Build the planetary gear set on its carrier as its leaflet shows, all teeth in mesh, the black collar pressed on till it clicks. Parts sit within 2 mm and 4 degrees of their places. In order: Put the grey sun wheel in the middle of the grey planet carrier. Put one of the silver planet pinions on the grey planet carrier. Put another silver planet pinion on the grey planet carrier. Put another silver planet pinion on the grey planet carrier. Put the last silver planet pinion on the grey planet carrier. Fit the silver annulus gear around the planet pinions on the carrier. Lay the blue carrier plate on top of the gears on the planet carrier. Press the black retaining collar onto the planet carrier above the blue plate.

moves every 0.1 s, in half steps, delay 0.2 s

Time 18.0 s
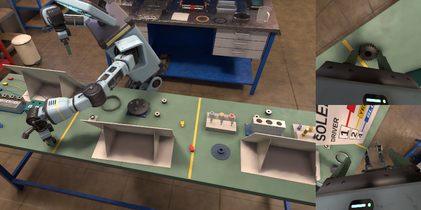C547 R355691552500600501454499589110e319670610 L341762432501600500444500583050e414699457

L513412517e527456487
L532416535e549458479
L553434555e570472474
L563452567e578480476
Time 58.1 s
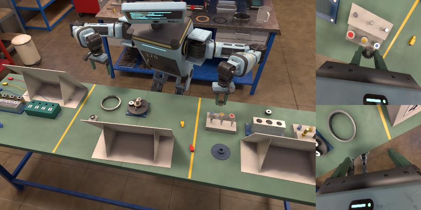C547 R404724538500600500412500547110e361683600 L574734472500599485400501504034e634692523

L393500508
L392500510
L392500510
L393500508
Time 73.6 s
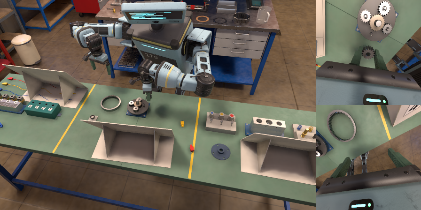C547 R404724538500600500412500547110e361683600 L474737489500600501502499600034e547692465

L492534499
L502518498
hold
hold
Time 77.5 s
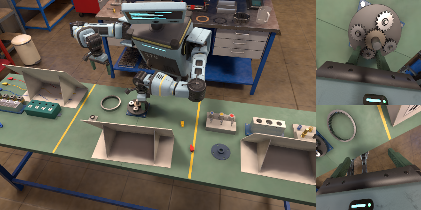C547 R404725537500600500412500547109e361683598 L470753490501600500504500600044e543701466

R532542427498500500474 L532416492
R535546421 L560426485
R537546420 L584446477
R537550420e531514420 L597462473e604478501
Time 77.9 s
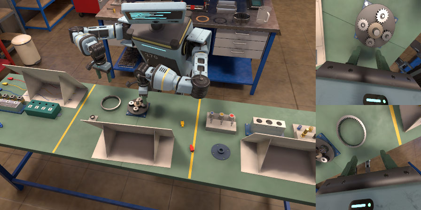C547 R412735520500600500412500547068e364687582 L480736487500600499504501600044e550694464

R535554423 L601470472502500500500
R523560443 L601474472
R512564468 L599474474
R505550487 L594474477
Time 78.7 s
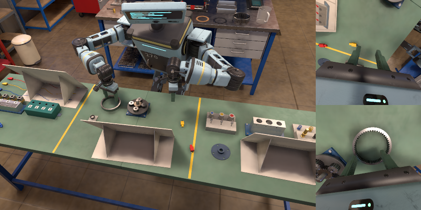C547 R419753505500600500412500547068e371695565 L517725477500600500504500600044e592690473

hold
L500500500
hold
hold
hold
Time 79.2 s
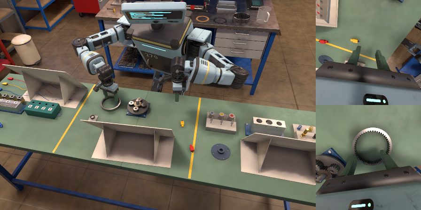C547 R419753505500600499412500547068e371695565 L519725477500600500504500600044e594690474

hold
R498500500
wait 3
R491514502502496500500
R483528505502494500500
R483540505500494500500
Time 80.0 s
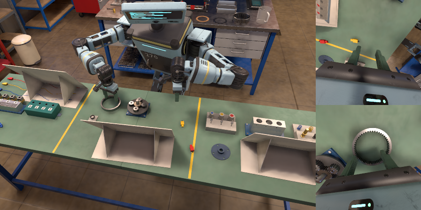C547 R418754505500600499412500547068e371696566 L519725477500600500504500600044e594690474

R487544502500496502500
R494538501
R500526500e503506496
hold
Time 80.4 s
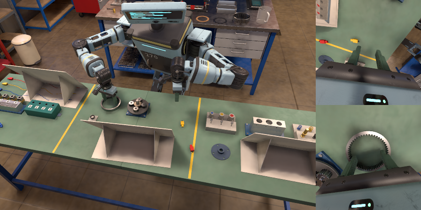C547 R415762506499600500410499544068e371700567 L519725477500600500504500600044e594690474

hold
hold
hold
hold
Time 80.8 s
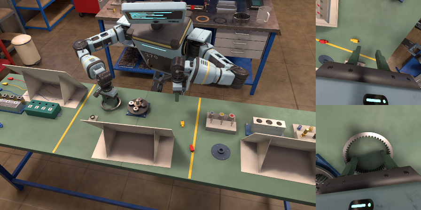C547 R415765506499600500410499544068e371700567 L519725477500600500504500600044e594690474

R500500500500500500521
hold
hold
hold
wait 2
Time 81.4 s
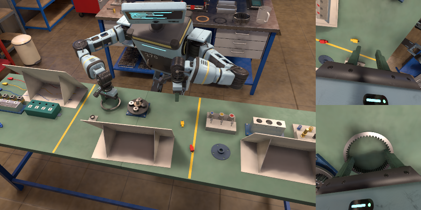C547 R415765506499600500410499544088e371700567 L519725477500600500504500600044e594690474

R500482500500500500509
R502458500
R507428497498508500500
R515410497500516498500
R526402493500520498500e510450481
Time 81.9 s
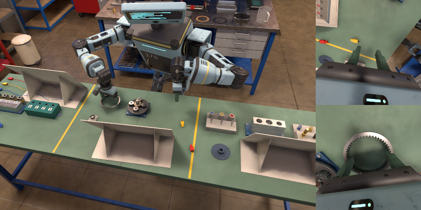C547 R416754505500600500412500547089e371697567 L519725477500600500504500600044e594690474

R536406491500522500500e515448474 Le504494503
R556424484500524500500e528458460
R575446477500524500500
R590470474500522500500
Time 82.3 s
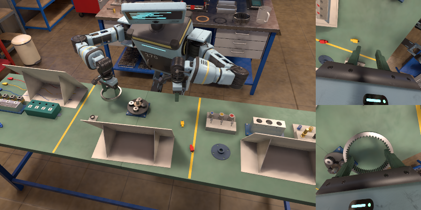C547 R426736502500600500422500562089e374687561 L519724477500600500504500600044e594689474

R597488473500522500500
R599494474498522498500
R597498473498520498500e564488443
R592512475500520500500
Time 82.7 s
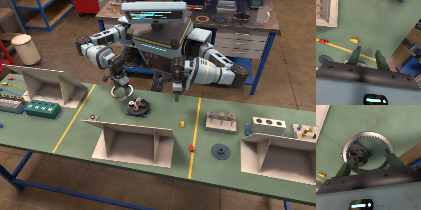C547 R444734497500600500432500573089e386685547 L519725477500600500504500600044e594689474

R584526477500520500500
R558548484
R526560493
R506552499
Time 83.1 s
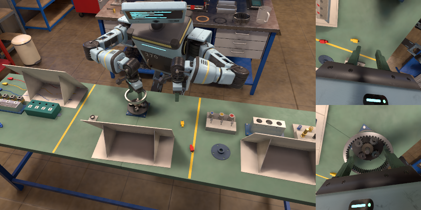C547 R461740492500600500442500581089e399686537 L519725476500600500504500600044e594688474

R500532500
hold
R500502500
hold
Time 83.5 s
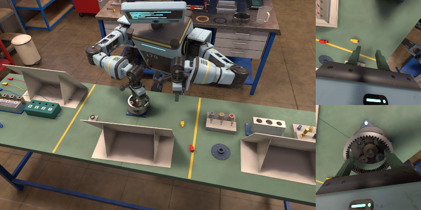C547 R462749492500600500442500581089e400691536 L519725477500600500504500600044e594688474

hold
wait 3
R493498503500502500500
R487500504
R487500504
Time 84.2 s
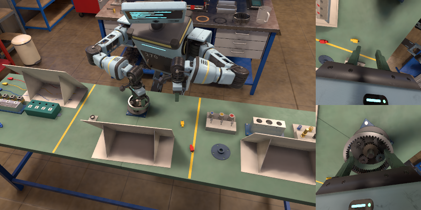C547 R462749492500600500442500581089e399692537 L519725477500600500504500600044e594688475

R491500502500500502500
R496498501
hold
hold
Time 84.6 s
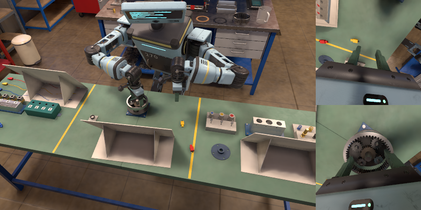C547 R460750493499600500442500582089e398692538 L519725477500600500504500600044e594688474

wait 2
R500498500
hold
R500500502
R500502502
R500504500502498500500
R500504500
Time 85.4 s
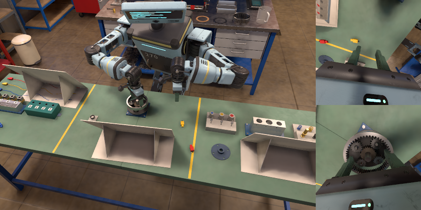C547 R459750493499600500442499582089e398692538 L519725477500600500504500600044e594688474

R500504500500500500500
hold
R500500500
R500500500500498500500
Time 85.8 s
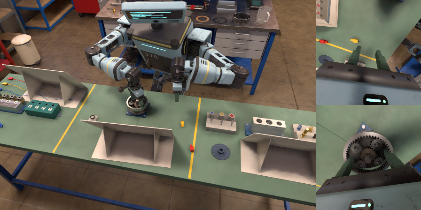C547 R459752493499600501442499581089e398693538 L519725477500600500504500600044e594688474

hold
R500502502500502500500
hold
R502504500
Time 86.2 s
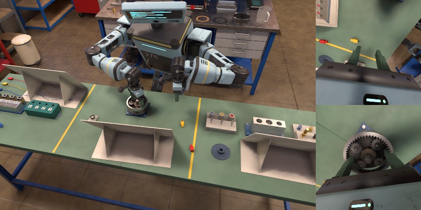C547 R459752493499600501442499581089e398693538 L519725477500600500504500600044e594688474

R502506500
R500510500e500496498
R500510500
R500504500
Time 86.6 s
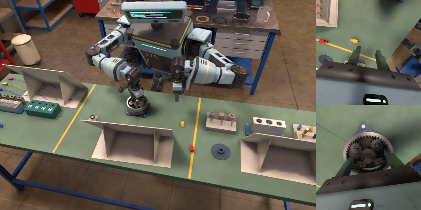C547 R460753493500600501442499582089e398693537 L519725477500600500504500600044e594689474

R500504500
R500508500
R500508500
R500508500
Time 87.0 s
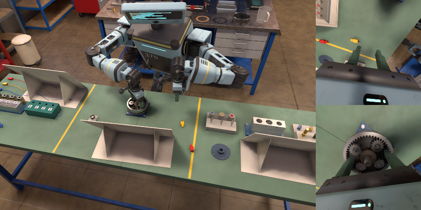C547 R460755493499600501442499582089e398694537 L519725477500600500504500600044e594689474

R500504500
hold
hold
hold
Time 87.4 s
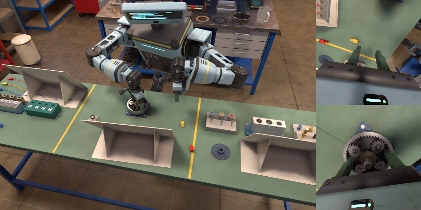C547 R460757493499600501442499582089e399695537 L519725477500600500504500600044e594689474

hold
R500502500500500500490
hold
hold
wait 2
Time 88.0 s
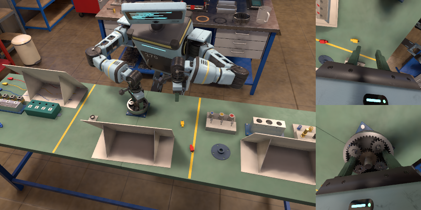C547 R460757493499600501442499582079e399695537 L519725477500600500504500600044e594689474

hold
R500478500 L515504483500496500514
R498454502 L531510463500490500500
R490430508 L549516446500486500500
R478418520 L559520434500484500500
R455428536e455458536 L565520427498482500500
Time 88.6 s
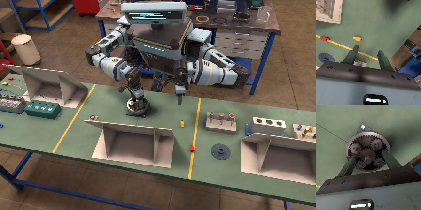C547 R459748494499600501442499582079e397690538 L525727469500600500498500600058e600690478

R436450551e437468553 L565520425498480500500
R423466561500500498500e429484566 L567520425500480500500
R421476565e427492576 L567520425500480500500
R421478565 L567522423498480500500
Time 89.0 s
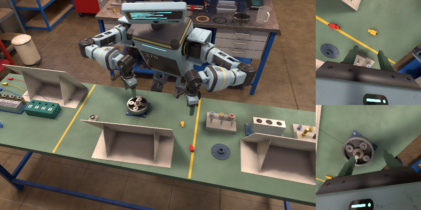C547 R444735506500600500442500582079e385684549 L541732451500600501481499598058e608692484

R421478565 L567522423498480498500
R418480566 L567522425498480498500
R418480566 L565520425498480500500
R418480566e455494601 L565520425498480500500
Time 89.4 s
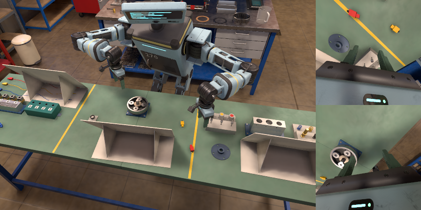C547 R429731518500600500442500582079e371683567 L554736437500600501468499595058e611693487

R421480565500500500500 L565520425498480500500
R428480560 L565522425498480500500e485498485
R435482553 L560528428498480498500
R452488538 L545542445498486498500
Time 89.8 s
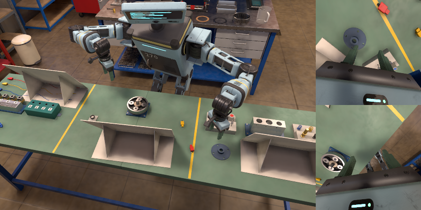C547 R412726532500600499442501582079e362683590 L569740420499600500454499589058e609694485

R469492523 L527556466498492500500
R486496512 L514548482
L503532494
L498516500
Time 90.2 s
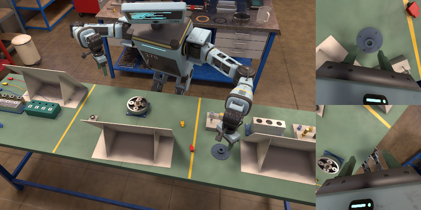C547 R405724538500600500442500582079e361684599 L576750412500600500447500585058e606696483

L498504500500500500500
hold
hold
hold
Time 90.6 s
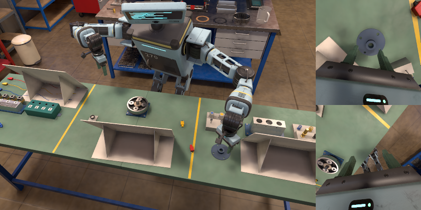C547 R405724538500600500442500582079e361684599 L576752411500600500447500585058e606697483

L491512502
L485524503
L487534504
L494538501
L498532502
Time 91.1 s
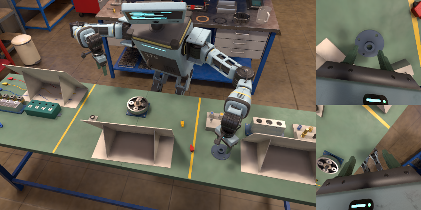C547 R405724538500600500442500582079e361684599 L574757412500600500447500585058e606698482

L500520500
L500510500
hold
hold
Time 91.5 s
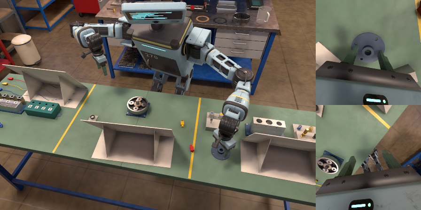C547 R405724538500600500442500582079e361684599 L573762412500600500447500585058e605700482

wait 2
L500500500500500498460
L500500500500500498460
L500500500500500500460
L500500500500500500465
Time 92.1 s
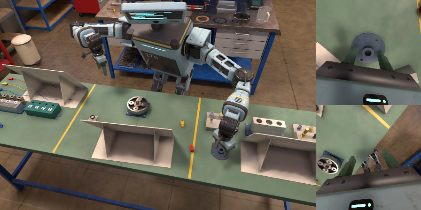C547 R405724538500600500442500582079e361684599 L573762412501600500447500585042e605700482

hold
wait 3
L500480500
L496458501
L477436514500504502500
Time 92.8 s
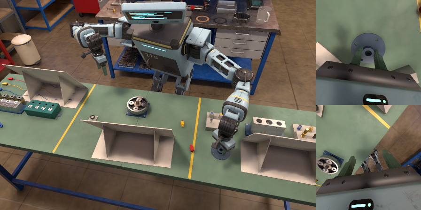C547 R405724538500600500442500582079e361684599 L573761412501600500448500585033e605700482

L453430532500506502500
L434446547500508500500e506482503
L420470556502510500500e500488500
L414482559502510500500e493496495
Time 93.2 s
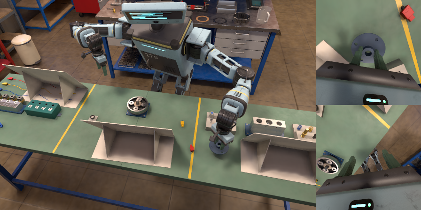C547 R405724538500600500442500582079e361683599 L567749417500600499450501587033e607696483

L411484561502510500500e489498492
L413484561502508500500
L414484559500508502500
L414482559500510502500
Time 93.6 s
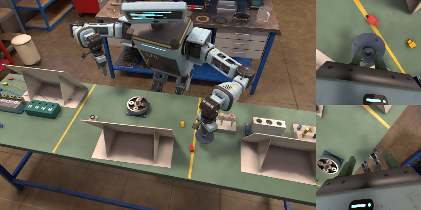C547 R405724538500600500442500582079e361683599 L548745430500600500457500590033e604695481

L413484561502510500500
L413482561502510500500e460496474
L413484561500510500500e454494473
L414482559500508500500e448496472
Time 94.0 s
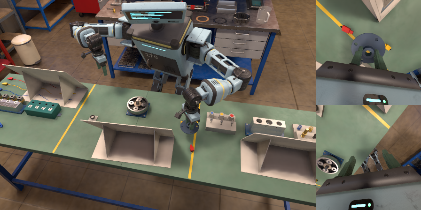C547 R405724538500600500442500582079e361683599 L529742443500600500463500593033e597695476

L414484559502508500500e440496471
L416484559502510502500
L415482561500510502500
R500500500 L415482561500510500500
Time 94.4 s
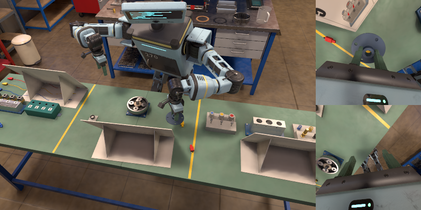C547 R405724538500600500442500582079e361684599 L510738456500600500470500595033e584695470

L414484559500510500500
L414482559500510500500e414488484
L416482559500508500500e410484489
L415484561500508502500e407488495
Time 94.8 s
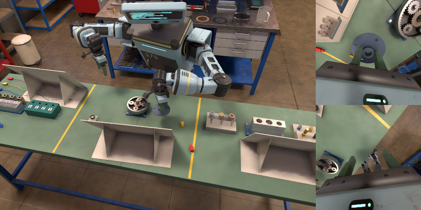C547 R405724538500600500442500582079e361683599 L492735469500600500477500597033e565693465

L415484561502510502500e406490501
L416484559502510500500e405488507
L418488556500508500500e410490512
L434514547500508500500e426504513
